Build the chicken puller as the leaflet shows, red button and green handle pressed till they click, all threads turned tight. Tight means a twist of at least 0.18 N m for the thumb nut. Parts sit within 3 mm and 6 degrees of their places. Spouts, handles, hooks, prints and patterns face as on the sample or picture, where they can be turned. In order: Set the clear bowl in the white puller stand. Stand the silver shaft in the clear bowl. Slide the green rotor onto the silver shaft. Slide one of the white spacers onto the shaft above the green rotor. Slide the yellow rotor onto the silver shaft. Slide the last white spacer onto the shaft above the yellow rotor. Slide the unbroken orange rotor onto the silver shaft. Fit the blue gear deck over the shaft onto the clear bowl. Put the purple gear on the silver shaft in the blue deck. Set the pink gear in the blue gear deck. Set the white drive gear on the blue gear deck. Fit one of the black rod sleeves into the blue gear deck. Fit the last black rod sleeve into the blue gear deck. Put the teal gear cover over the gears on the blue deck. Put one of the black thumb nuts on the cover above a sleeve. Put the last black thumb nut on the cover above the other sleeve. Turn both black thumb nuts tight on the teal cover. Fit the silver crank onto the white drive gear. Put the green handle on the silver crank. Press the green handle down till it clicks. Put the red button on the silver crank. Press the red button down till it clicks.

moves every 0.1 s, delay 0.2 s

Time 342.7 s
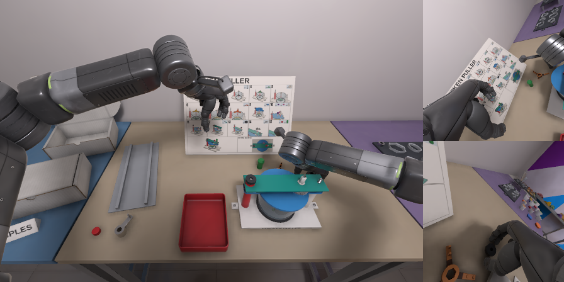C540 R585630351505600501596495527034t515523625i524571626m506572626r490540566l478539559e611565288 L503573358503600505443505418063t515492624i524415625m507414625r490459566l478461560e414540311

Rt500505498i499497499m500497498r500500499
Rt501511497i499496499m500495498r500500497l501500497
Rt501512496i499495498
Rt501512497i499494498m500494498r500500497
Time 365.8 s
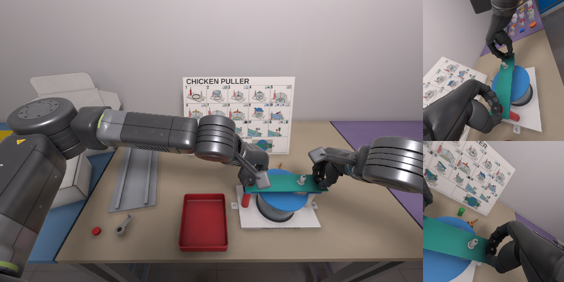C540 R575598325501600505530495595020t514529624i524564625m506565625r491541557l479541552e634547256 L528598325503600503415504447020t517471624i524435625m506436625r490460558l479460552e426549316

Rt504520493 Lt501472489i498514495m500513494
Rt504523492i498490497m499488495 Lt499475491i498513496m500511495r499499499
Rt504525491i498488497m499487495 Lt498481494i498509497m499508496r500499499
R499498499500505500500t504528489i498486496m499486494 L499499499500505500500t498482495m499508497r500498499
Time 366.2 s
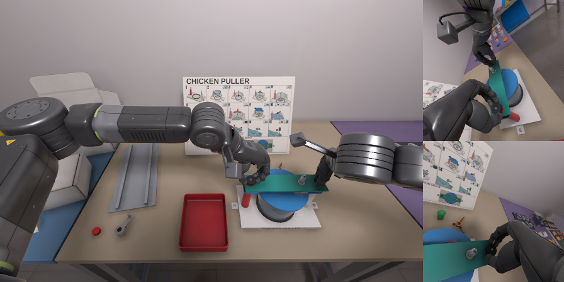C540 R576598325503600504558495581021t514529624i524564625m506565626r490542556l478542551e629545266 L528597325505600502403505475020t517471624i524436625m506437625r490459557l478459551e424548315

R499498499500516500500m500486494 L499499499500516500500
R499498500500525500500t503527490 L499499499500525500500t499480493m500509496
R499498500500529500500t502525491i498487496m500487495e481493527 L499500500500529500500
R499498499500524499500t502524491i498488496m500488495e483490522 L499499499500524500500t500478492i499511497m500510496
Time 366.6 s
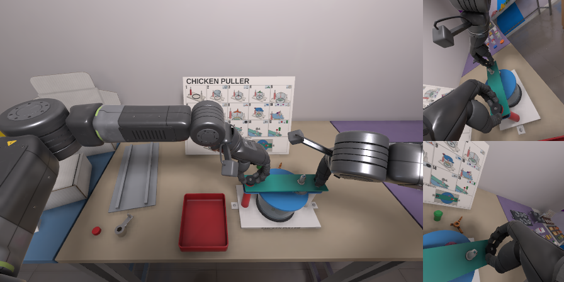C540 R575598325503600504566495575020t516530624i524564625m505565625r490543556l478542551e628544269 L528597325505600501401505485021t516472624i523436625m505437625r490457556l478458551e423550316

R499498499500513499500t503523492i498489496m500489495 L499499499500513500500t500472489i498514495m500513494
Rt503521493i498490497m500490496 L499499499500504500500t501466486i498517494m500516493
Rt503520493i498491497 Lt501465484i497518493m500517492
Rt503520494
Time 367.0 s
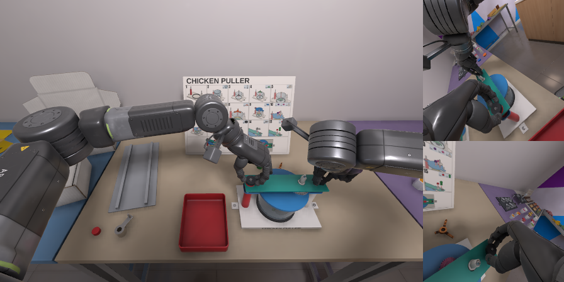C540 R576597325505600503586494550020t514529624i524564625m506565625r490543556l478542551e622542277 L528597324505600499401505516020t516471624i524435625m506437625r490457556l478458551e426554316

Rt501511497i499495498m500494498 Lt500480493i498510497m500509496
Rt500501500i500499500m500499500e499495500 Lt500498500i500501500m500501500
Rt500499500i500501500m500501500 Lt500501500i500499500m500499500
Rt500499500i500501500m500502500 Lt500501500i500498500m500499500
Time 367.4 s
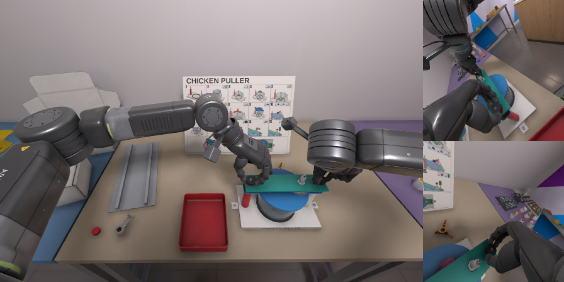C540 R576597325505600503586494550021t515529624i524564625m506565626r490543556l478542551e622542277 L528597325505600499402505517020t516471624i524436625m506437625r490457556l478458551e426554316

Rt500499500i500502500m500502500 Lt500501500i500498500m500498500
Rt500498500i500503500m500503500 Lt500502500i500498500m500497500
Rt500495500i500505500m500504500r500498502l500499501 Lt500503500i500497500m500497500
Rt500497500i499503500m500502500r500498506l501498505 Li500499500
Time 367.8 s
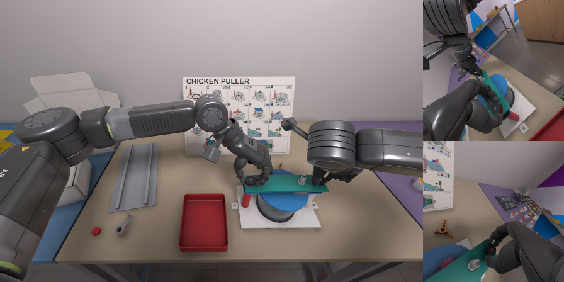C540 R576598325505600503586494550026t515526625i525567625m506568626r490543556l478542551e621541277 L528598325505600499402505517026t517474624i524433625m506434625r490457556l478458551e426554316

Rr500500505l500499504 Lt499501500i500499500m500498500r500502504l500500502
Rm500500499r500500503l501498504 Lr500501503l500501503
R499499499500493500500r500500502l501498503e503493494 L499499499500493500500t499500500i500499500r500502507l501503504
R499499499500478500500r500500502l501499503 L499499499500478500500m500499500l501502505
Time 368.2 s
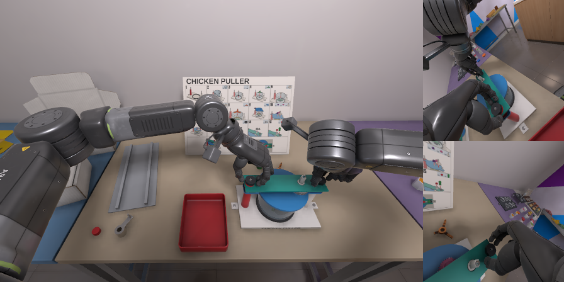C540 R576597325505600503586494550032t515523625i524570625m506570626r490541561l478540555e621541278 L528598325505600499402505517030t516476624i524431625m506431625r490458558l478458552e426554316

R499498498500467500500r500500502 L498499498501467500500r500500504l500500503
R499499497500462500500r500500502 L499499497501463500500r500500502l500500503e496491499
R500499498500461500500r500500502l500500502 L500499497500461499500r500500502e503509501
R500499499500458500500r500500502 L500499499500457499500e512513503
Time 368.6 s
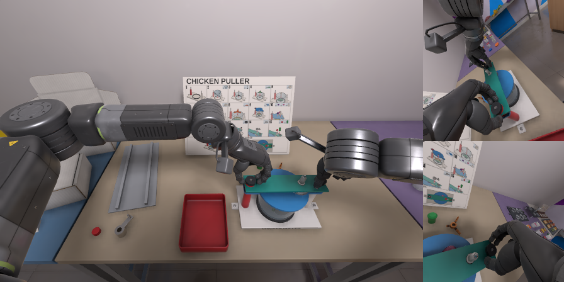C540 R575597325504600504565495576032t515523625i524570625m506570625r490541563l479539558e626540270 L528598324504600501401504483031t516476624i524430625m506430625r490459564l478460557e424549315

R500498500501455501500 L500497501501454499500r500500502l501500501
R500499499500454501500r500499501 L500498500501454499500
R500500499500456500500 L500499499500455500500l500500501
R499498500501463500500t500505500i500496500m500497500 L499499500500462500500t499497500i499503500m500503500e535495505
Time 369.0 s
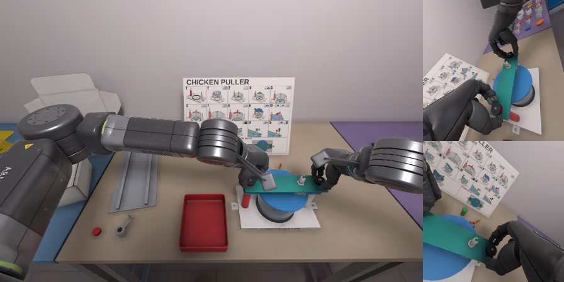C540 R575598325501600505508495600032t515523625i524570625m506570625r490541566l479539560e635544252 L528598325504600504430505429031t516476624i524430625m506430625r490459566l479461559e428553317

R499498501501479501500t500506500i500495500m500496500 L498499500500478500500t499496500i499504500m500504500
Rt500506500i500495500m500496500 Lt500496500i500504500m500504500
R498497500500499500500t500505500i500495500m500496500 Lt500501500i500504500m500504500
Rt500501499m500496500 Lt500499500
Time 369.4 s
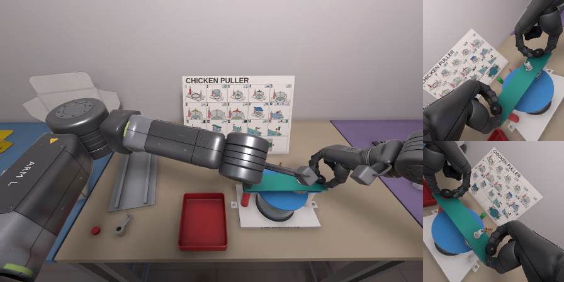C540 R575597325498600505466495594025t515527625i524566626m506568625r490540566l479539560e637547242 L527597325502600505466505406026t515474624i523433625m506433625r490459566l478461560e440551319

Rt501513496i499495498m500496498r500500499l500500499 Lt501481495i499508498m500508497r500500498l501500499
Rt503528490i498488496m500490495r500500497l501500498 Lt504465486i498515494m499514493r500500497l501500497
Rt504536485i498484494m500486493l501500497 Lt505458480i497520492m499519491
Rt504537484i498483494m500484493r500500497 Lm499518491r500500497l501500497
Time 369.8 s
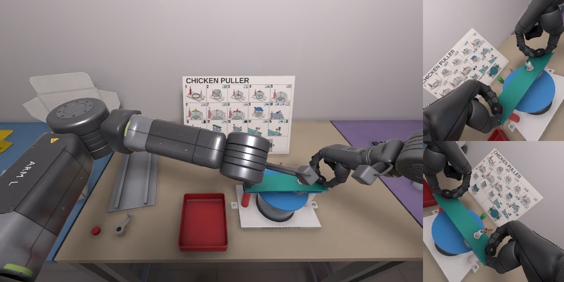C540 R575597325499600505465495594022t515528624i524564625m506565625r490540565l478539559e637547242 L527597325502600505466505406022t515472624i524435625m506436625r490459565l479461559e441550319

Rt504535485r500500497l501500497 Li496521492m500519491r500500497l501499497
R498499500500505500500t504533486i497484494m499485494r500500497 L499499500500505500500t506462482i496520492
R498499499500520500500t504531487i497485495m499486494r500500497l501501498 L499499501500520500500t505465484i497519493m500517492r500500497l500500498
R498499499500535500500t504528489i497488495m499488495r500501497l500500498 L499499500500535500500t504468487i498517494m500515493l500500498
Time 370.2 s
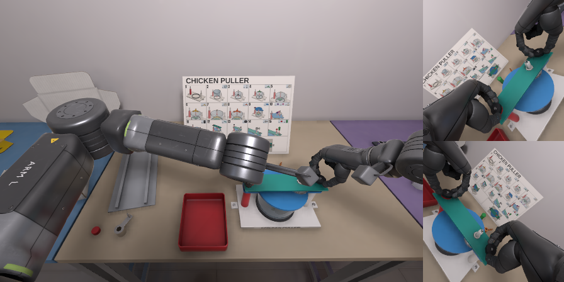C540 R575597325499600505466495594020t515529624i525563625m507565625r490540562l479539556e637547242 L527597324502600505465505406020t514470624i524436625m506436624r490459561l479460555e440550319

R498499500500543500500t504522492i497490496m500490496l500500498 L498499500500543500500t503471488i498515495m500513494r500499497l500500498e466502494
R498498500500544500500t505517495i498492498m500492497r500501497l500500498 L499500500500544500500t501473490i498514496m500512495l500499498
R499498500500544499500t505520494i498491498m500491497l500501498 L499500499500543499500t500475491i498513496m500511496r500499498
R499498500500541499500t506526490i498487496m500487495r500501498e479488546 L499499499500541499500t498476491m500510496r499499498l500499499e484498496
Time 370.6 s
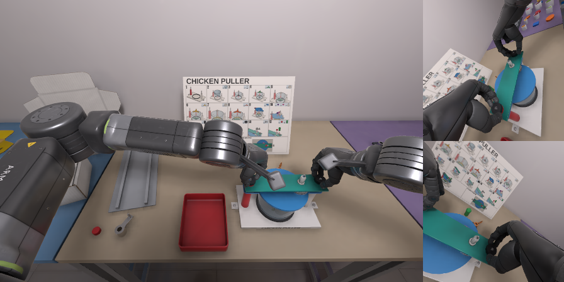C540 R575598325500600505515495599020t513530624i524564625m506566625r490541558l479539553e636546249 L527598325503600503425504435020t518471624i524435625m506437624r490459558l479460553e430552317

R499498500500525499500m500488495l500501499 L500499499500526499500t498477492l500499499
R499498499500510499500t505525491i498488496r499502499l500501499 Lt497477492m500510496
Lt496475491r500499499
hold
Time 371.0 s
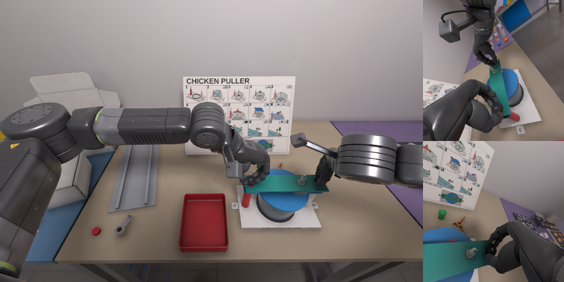C540 R576597325503600504558495582020t514529624i524563625m506566625r490542556l479540551e630541265 L528597325505600501403505475020t519471624i524435625m506437624r490458556l478459551e424551315

R499498499500502500500t505518495i498492498m500492497l500501500 L500499498500503500500
R499498499500512500500i498492497 L499500498500512500500
R499498499500522500500 L499499498500523500500
R499499500500528500500t503518495 L499500498500528501500t495475491
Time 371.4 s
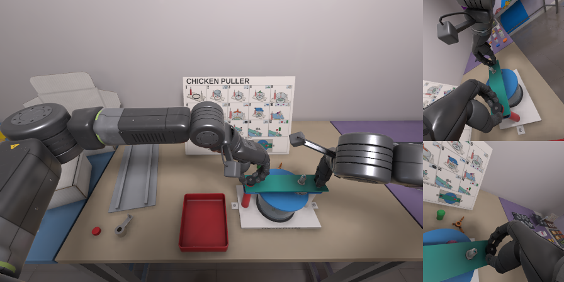C540 R576597325503600504560495580021t515529624i524564625m506566625r490543556l478541551e629541266 L528597325505600501403505478020t519471624i524435625m506438624r490457556l478459551e423552315

R499499499500527500500t503520493i498490497m499491496e482492525 L499500498500528500500e511509503
R499498499500517499500t504524492i498489497m499489496 L499499497500518500500
Rt505528490i497487496m499487495 Lt493475490
Rt505530488i497486495
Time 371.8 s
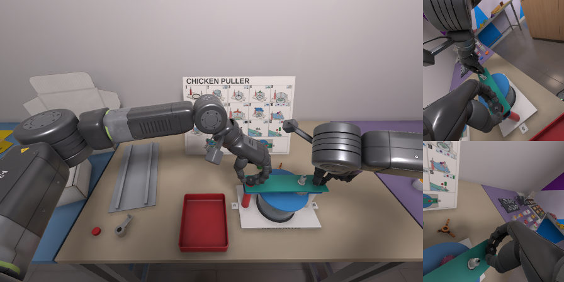C540 R576598325504600503585495553021t515529624i524564625m506566625r489543556l478542551e623540275 L528597325505600499401505514020t519471624i524435625m505438624r490457556l478459551e426555316

R499498498500500500500t505529489
Rt504522492i498489496m500491496 Lt495481494i499511497m500507497
Rt501507498i500496499m500497499e499496500 Lt498493498i500504499m500502499
Rt500499500i500501500m500501500 Lt500501500i500499500m500499500
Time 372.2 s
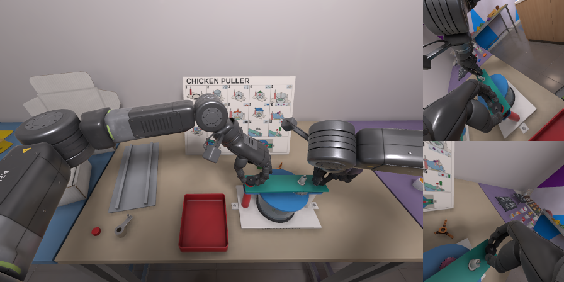C540 R575597325505600503586494551020t515530624i524564625m505565625r489543556l478542551e621539277 L528597325505600499401505516020t519471624i524435625m505438624r490457556l478459551e426555316

Rt500499500i500501500m500501500 Lt500501500m500498500
Rt500498500i500502500m500501500 L499499498t499502500i500498500m500498500
Rt500498500i500502500m500502500 L499499498500501500500t499502500i500498500m500497500
Rt500496500i500504500m500504500 Lt499504500i500496500m501495500
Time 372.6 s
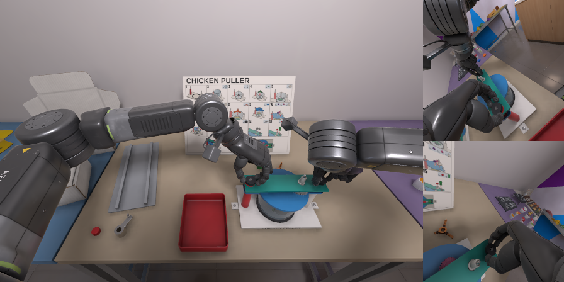C540 R575597325505600503586494551024t514527624i524566625m505567625r489543556l478542551e621537277 L528597324505600499401505516023t520473624i524434625m505436624r490457556l478459551e426555316

Rt500497500 Li500498500
R499499500t500497500m500501500r500499501l500499501 Lr500500501
Rm501499500r500499502l500500503 Lt498500500m500498501r500501502l501502503
R499499500500498500500r500498506l501498505e501495498 L499500500501497500500t497500500m500499501r500502506l500502505
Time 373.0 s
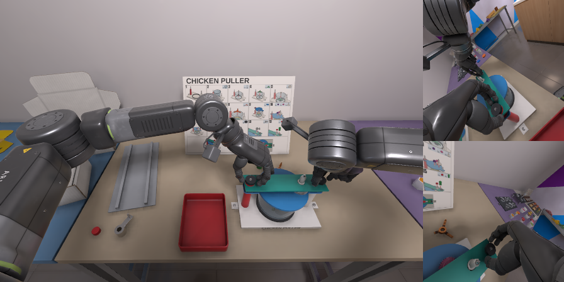C540 R575597325505600503586494551032t514524624i524570625m505571625r490543556l478542551e621537277 L528597324505600499402505517031t519477624i524430625m505432624r490457556l478459551e426555316

R499499499500484500500t501500500r500499504l501499503e509494486 L499500499501484500500i500499500r500501504l500501504
R500499498500469500500r501497504l501498505 L498499499500469500500t498500500m501499500l500500502e491486498
R500499497500461500500r501498503l501499504 L498499497500462500500r500502503l501500502e492499498
R500498498500459500500r500499503l501499503 L500498497500459500500r500502504e501512500
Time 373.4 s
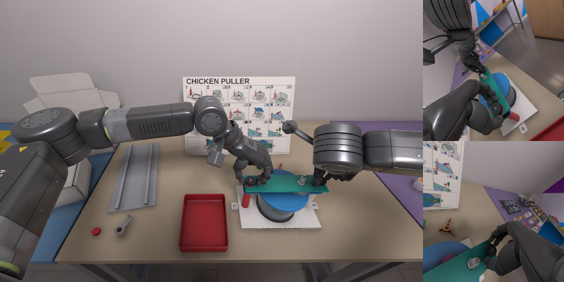C540 R575598325504600503577495563032t515523624i524570625m506570625r490541561l478540555e622536275 L528598324505600500400505502032t516477624i524430625m506430625r490459561l478460555e425554315

R499498499501458500500 L500498499501457499500
R500500499500455500500r500501501l500500501 L500499500501454499500r500500502l500500502
R500499499500455500500r500501501 L500498500501454499500r500499501
R500498500500455501500r500501501 L500498499500454500500r500499501l500500502
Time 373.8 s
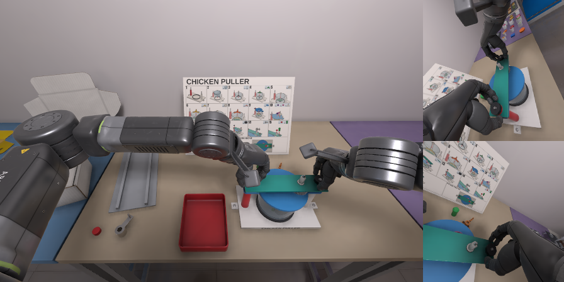C540 R575598325502600505528495596032t515523624i524570625m506570625r490539564l479539559e633540258 L527598325504600503417505445032t515477624i524430625m506429625r490461565l479461557e425555316

R499498500500460501500t500503500i500497500m500498500r500501501 L499499499500459500500t500498500i500503500m500503500e539491505
R499498501501475501500t500505500i500495500m500495500r500500501 L499499500500474500500t500496500i500505500m500505500
R499498500501490501500t500505500i500495500 Li500505500m500505500
Rt500505500i500494500m500495500 Lt499496500i500505500m500505500
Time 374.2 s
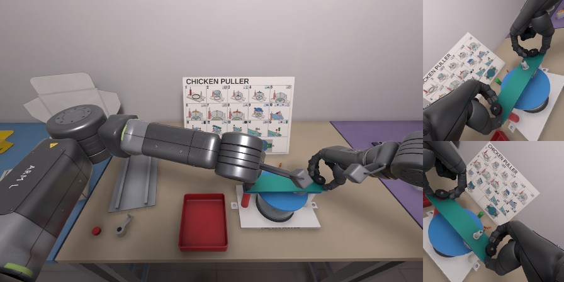C540 R575598325499600505469495595029t515524624i524569625m506569625r490540565l479539560e637546243 L528598325502600505463506407030t516476624i524431625m506431625r490460566l478461559e438554319

Rt500507498i499496499m500497499 Lt500494499i499503499m500503499
Rt502524492i498489496m500489495r500501498l500501498 Lt501480494i498509497m499509496r500500497l500500498
Rt504538483i497483493m499483491r500500497l501500497 Lt502470488i498514495m499514493l501500497
Ri497483493m499482491l501500497 Lt503468487i498515495m499515493r500500497
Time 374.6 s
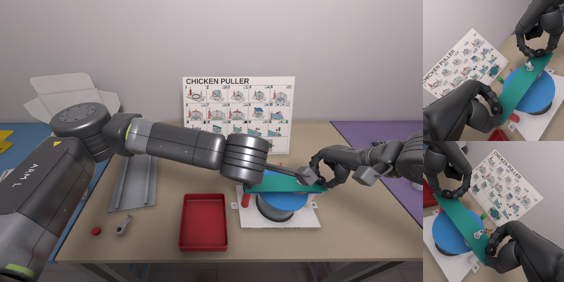C540 R575597325498600505465495593023t515527624i524564625m506565625r490540566l479539560e638546242 L528597325502600505466505406023t516473624i524436625m507435625r490460566l478461559e441553319

Rt504538482i497481493m499481491r500500497l501501497 Lt503467486i498516494m500516493r500500497l501499498
Rt504537483r500500497l501500497 Lt504464483i497518493m500518492r500500497l501500498
R499499500500503499500t504535484i498482494m500482492r500500497l500500498 L499499500500502500500t504463482r500500497l500500498
R499499500500517499500t503533486i498484494m501483493r500500497l500500498 L499499500500516500500t503466484i497517493m499517492r500500497l500500498
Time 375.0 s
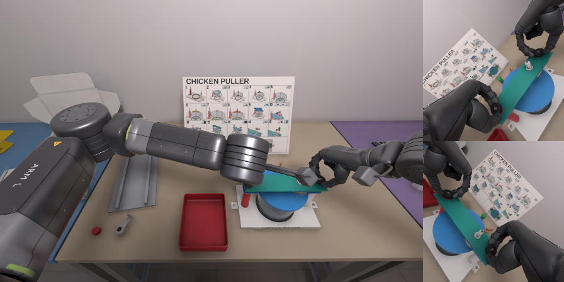C540 R575598325498600505465495594020t515530624i523564625m505565625r490540562l479540556e638546242 L528598325502600505466505406020t516471624i524437625m506435625r490460562l479460556e441553319

R499499500500532500500t502529489i498486495m501485494l500500498 L499499500500532500500t502469487i497515494m498515493l500500498e470499497
R498499500500540500500t503525491i497488496m501486495r500501497l500501498 L499499500500541500500t500471488i497514495m498514494r500499497l500499498
R498499500500543500500t504523492i497490497m500488495l500501498e489487537 L499499499500544500500t497473489m499512495l500499498
R499499500500545500500t505521493i498491497m500489495 L500499499500545500500t494474490
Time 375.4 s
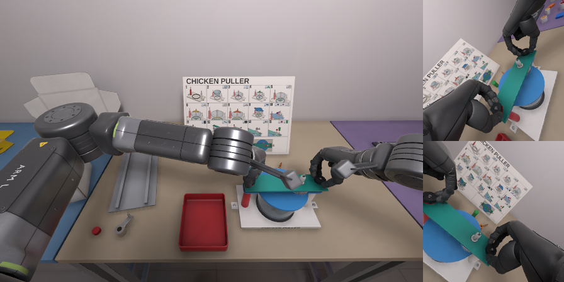C540 R575597325500600505495495600020t513530624i525563625m506566625r491540559l479540553e637545245 L527597325503600504440505420019t521470624i524436625m506437624r490460559l479460553e435552318

R499499499500544500500t505519494i498492498r499501499l500501499 L500499498500544499500t491474490r499499499l500499499e483500496
R500499499501531500500t505520494e483489534 L500499498500531499500t488474489m501509496e490497498
Rt506522493i498491497m499487495r499502499l500501499 L500499497500515499500
R500498498500504500500t508525491i498490496m499486494 Lt484475490m501507497r500498499
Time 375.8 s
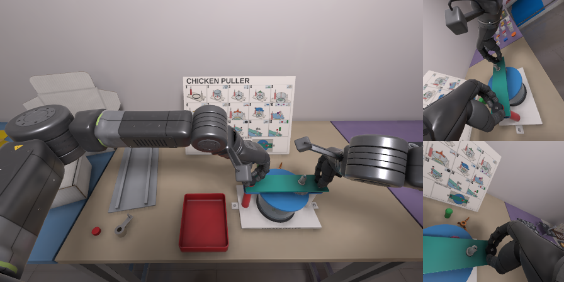C540 R575597325503600505553495585021t512529624i524563625m507566625r490541557l478541551e631540261 L528597325505600502405505468018t527469623i523435625m505439623r490459557l478459551e425552315

L500499496500502500500
Rt508526490i498489496m499485494 Lt482475490
Rt509529489i497488496m499484493
Ri497487496 Lt481475489
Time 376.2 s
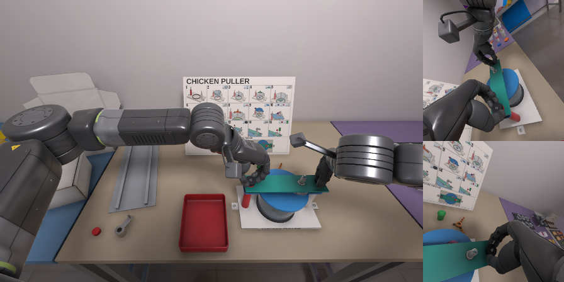C540 R575598325503600505558494581020t512529624i524563625m506566625r490543556l478542551e629539265 L528598325505600501404506474018t526470623i523435625m505439624r490457556l478458551e423552315

L499499497500507501500
L499499497500515501500
R500499499500509500500t508527490i498487496m500485494 L499499498500519500500
R500499499500520500500 L499499498500521500500
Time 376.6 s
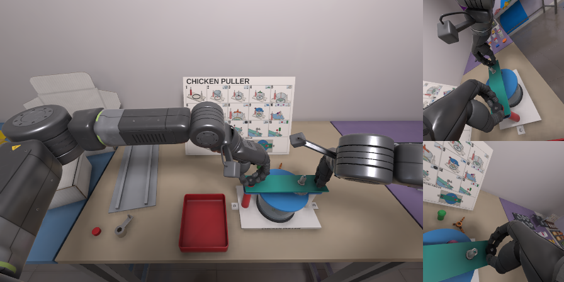C540 R575598325503600505558494581020t513530624i524563625m506566625r490543556l478542551e629539266 L528598325505600501402505479019t524470623i523435625m505438624r490457556l478458551e423552315

R499499499500527499500t508525491i498488496m500486495 L499499498500521500500
R499499499499529499500t508524491i497490496m499487494e480492528 L499499498500521500500
R499499499500521500500t508523493m499487495 L499499498500516500500i499514495
Rt509522493i497491497
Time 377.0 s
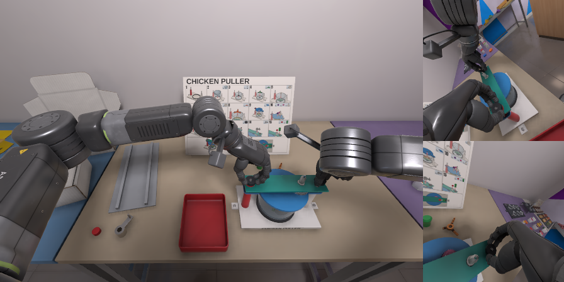C540 R576598325505600503582494558020t513529624i525563625m506566625r490543556l478542551e622537275 L528598325506600499401506509018t524469623i523435625m505438624r490457556l478458551e426556316

Rt510523492
Rt511523492 L500499497
Ri498490497
L500499497500508500500
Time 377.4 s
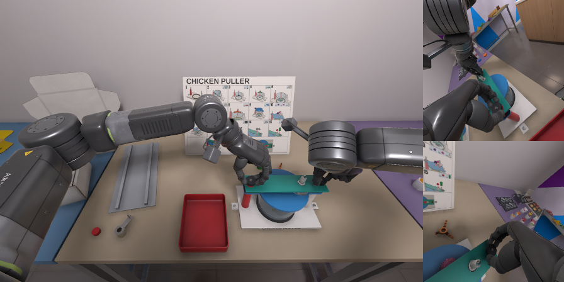C540 R575598325505600503586494551020t512529624i524563625m506566625r490543556l478542551e621536277 L528598325506600499401506515018t524469623i524435625m505438624r490457556l478458551e426557316

R500498498500501500500t511524491m499486494 L500499497500515500500
L500499497500514500500e509502502
Lt490477491i498513496
L499499496500504501500t494490497i499506499m501503499
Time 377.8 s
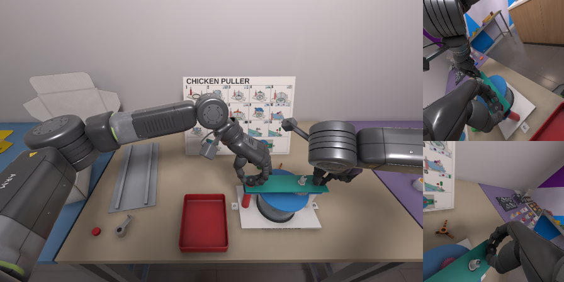C540 R576598325505600503586494551020t513529624i525563625m506566625r490543556l478542551e621536276 L528598325506600499404506526018t522470623i524435625m505438624r490457556l478458551e428558316

Lt499500500i500501500m500499500
Rt511524491i497489496 Lt499501500i500499500m500498500
Lt498502500i500499499m500497500
Lt497502500i500498500m500496501
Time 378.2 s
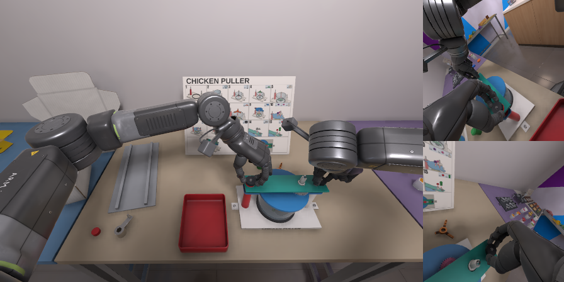C540 R575597325505600503586495551020t514529624i525563625m505565625r490543556l478542551e621536276 L528597325505600499405505530020t524471623i524433625m504439624r490457556l478458551e428558316

Lt498504500i500497500m500494501
Rt511525491i497488496 Lt498503500m501493501
Lt499502500i500499500m501494501
L499499499t499501500i500501500r500501501l500501501
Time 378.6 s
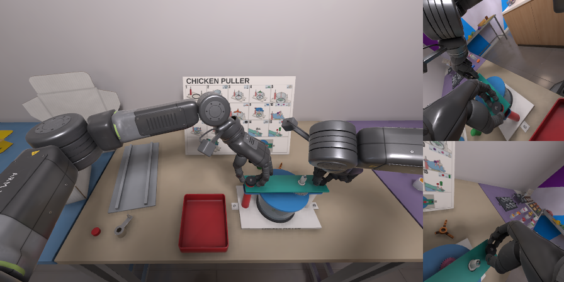C540 R575597325505600503586494551020t514529624i524563625m505565625r490543556l478542551e621536276 L528597324505600498405505530026t522474623i524430625m504435624r490457556l478458551e429558316

Lt497501501m501499500r500501502l500500503
Lt495502501m501499500r500502506l500501504
Lt495501501i499500500r500501504l501503504
Rt509522492i497489496m500488495 Lr500503504l501502505
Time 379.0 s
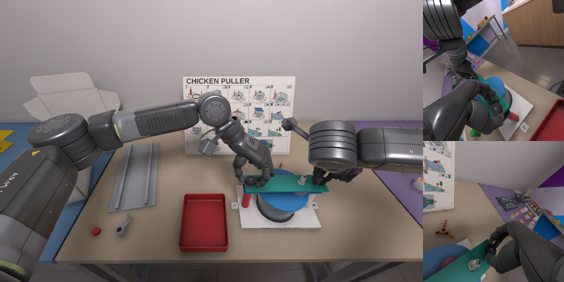C540 R575597325505600503586494551020t515529624i524563625m505565625r490543556l478542551e621536277 L528597324505600498405505531030t520476624i524430625m505431625r490458557l478459553e429558316

Rt504510498i499495499m500494498 Lt498500500r500502503
Rt500499500i501500500m500501500 Lr500501503
Ri500501500 Ll500500502
Rt501499500i500502500m500502500 Lr500500502
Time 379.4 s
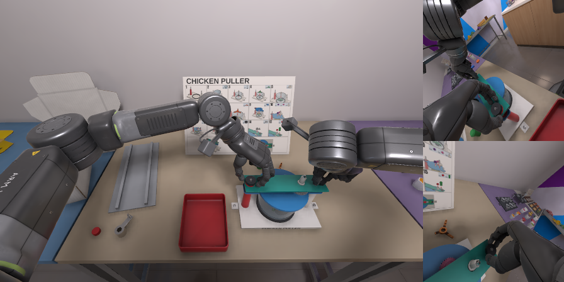C540 R576597325505600503586494551021t514528624i524564625m505566625r490543556l478542551e621536277 L528597324505600498405505531031t516476624i523430625m506430625r490461563l479461558e429558316

Rt501499500i499502500m500502500 Lr500499502
R499499499t501497500i499504500m500504500
Rt501496500i499504500m500502500
Rt501497500
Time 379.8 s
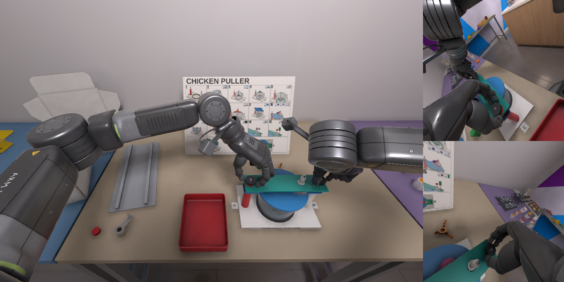C540 R576597325505600503586494550026t514526624i525566625m505568625r490543556l478542551e621536277 L528597325505600498405505531031t515476624i523430625m506430625r490460565l478461560e429558317

Rr500499504l500499503
R499499499500499500500
R499499499500486500500m501500500r500497504l501498506
R499499499500468500500r500499505l500499503e520501471
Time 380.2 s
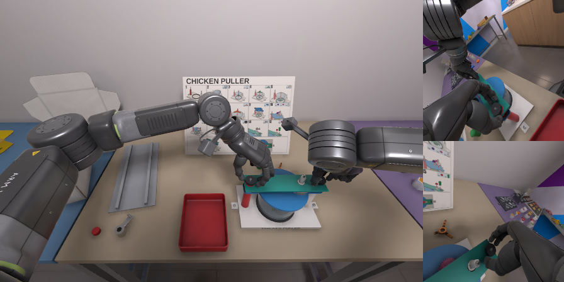C540 R576597325505600503586495551032t515523624i524570625m505570625r490542559l478541553e621536277 L528597325505600498405505531031t515476624i523430625m506430625r490460566l478461560e429558317

R499499498500456500500r500499505l500500503
R500498498500452500500r500500504l500500502
R500498498500452500500
R499499499500452500500r500500502l501500501
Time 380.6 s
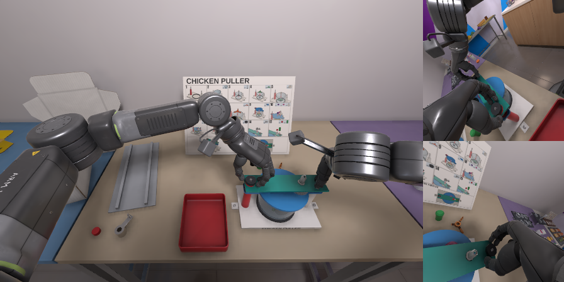C540 R575598325503600504553495584032t515523624i524570625m506570625r490540564l478540557e628537267 L528597324505600498405505531031t515476624i523430625m506430625r490460566l478461560e429558317

R499499499500453500500l501500501
R499499499500456500500
R499498500501465501500t500505500i500495500m500495500l500499501
R499498500501481501500l500499501
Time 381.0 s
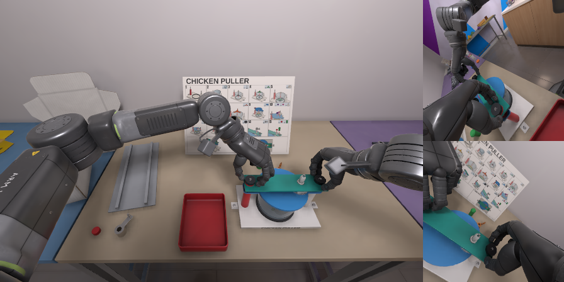C540 R575598325501600504489496599032t515523624i524570625m506570625r490540566l479540558e636544247 L527597325505600498405505531031t515476624i523430625m506430625r490460566l478461560e429558317

R499498500i500494500m500495500
Rt499500500i500499500m500499500
Rt501515496i499493498m500493497r500500498l501500499
Rt503531488i498486495m499486493r500500497l501500497
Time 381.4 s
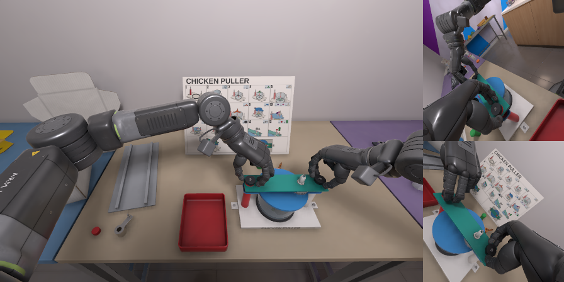C540 R575597325499600505465495594024t515526625i524565626m506566626r490540566l478539559e637546242 L527597325505600498405505531031t515476624i523430625m506430625r490460566l478461560e429558317

Rt505542480i497480492m499480490
Rt504535485i497484494m499483492r500500497l501500497
Rt502528489i498487495m499486494r500500497
Rl501501498
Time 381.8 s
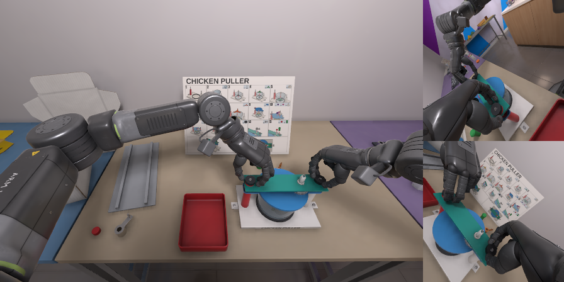C540 R575598325499600505465495594020t516529624i524563625m507565625r490540564l479539557e638546242 L527597325505600498405505531031t515476624i523430625m506430625r490460566l478461560e429558317

R499499499500508500500t503531487i498486495m499484493r500500497l500500498e499497502
R499499499500523500500t502526490i498489496m500487494l500500498
R499499500500536500500t503525491m500487495r500501497l500500498
R499498500501542500500t505526490i497488496m500486494l500501498e491486530
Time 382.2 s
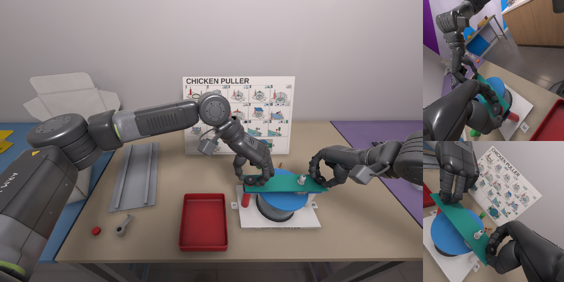C540 R575598325499600504479495598020t514530624i524563625m506565625r490540560l479539554e637545244 L528597325505600498405505531031t515476624i523430625m506430625r490460566l478461560e429558317

R500498500501537500500t508529488i497487495m499483493r500501498
R501498500501522499500t512532486i497486495m499481491r500501498l500501499
Rt514533486m499480491l500501499
Rt516532486i497488495r500501499
